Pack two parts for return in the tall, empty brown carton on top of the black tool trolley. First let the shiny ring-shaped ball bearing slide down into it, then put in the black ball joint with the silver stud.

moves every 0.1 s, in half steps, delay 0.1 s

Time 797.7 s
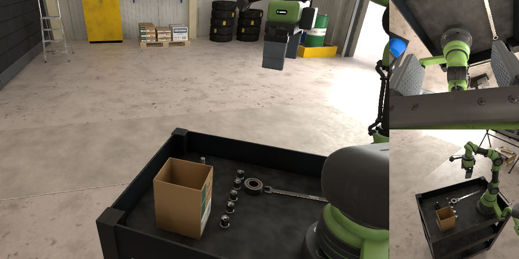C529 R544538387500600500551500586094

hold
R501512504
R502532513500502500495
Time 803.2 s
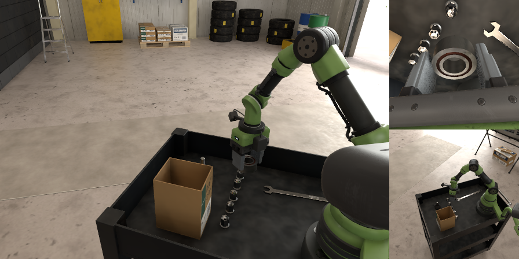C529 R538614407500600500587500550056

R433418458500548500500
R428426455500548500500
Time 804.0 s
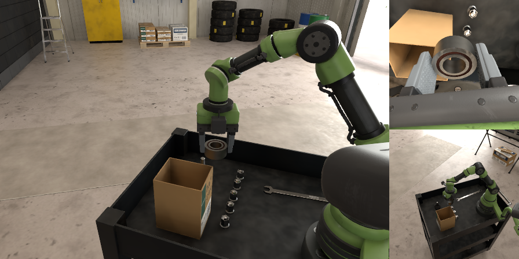C529 R512594391501600500600499497056

R406502440500542502500
R419514447500536502500
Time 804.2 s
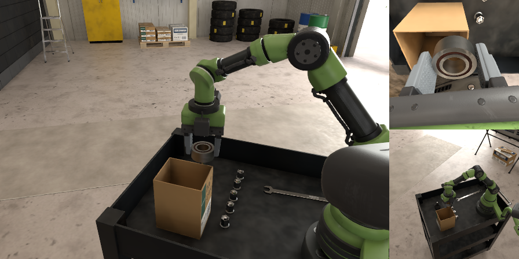C529 R504593386500600500599500484056

R442528462500526500500
R464532476500516500500
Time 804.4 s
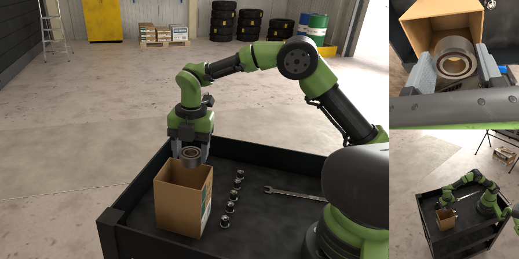C529 R498594382500600500597500474056

R482526490
hold
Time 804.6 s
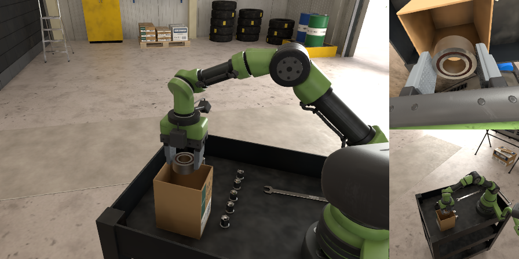C529 R495597380501600500595499470056

hold
hold
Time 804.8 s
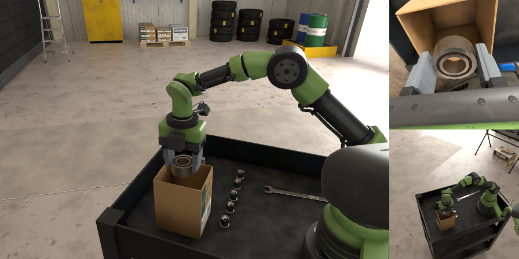C529 R494598380500600500595500469056

R500500500
hold
R500512500
R498532500
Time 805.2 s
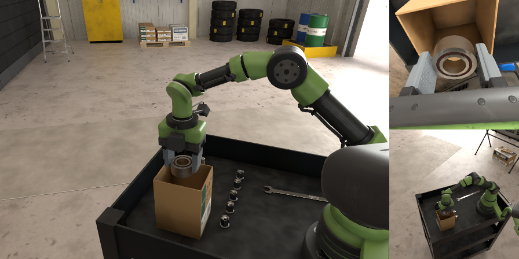C529 R494598380500600500595500469056

R498556500500502502500
R498578498
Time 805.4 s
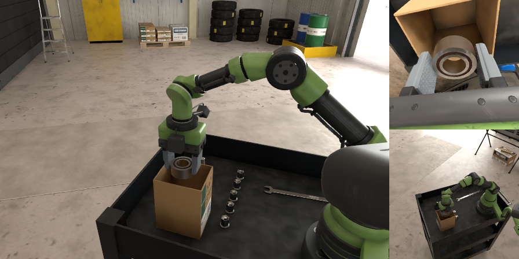C529 R494600380500600500595500469056

R500594498
R500600498500500500500
